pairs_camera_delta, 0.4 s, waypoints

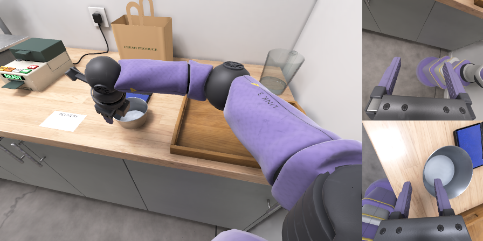R -187 -20 457, -27 35 89, 35 -83 43, 36. L -368 207 105, 19 -4 98, 98 -2 -20, 68. Camera 408, 0 -69 -72

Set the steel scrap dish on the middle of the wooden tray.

R: position x=+0 y=+25 z=+51 rotation rx=+0.8 ry=-1.1 rz=+1.1 | L: position x=+0 y=+0 z=+0
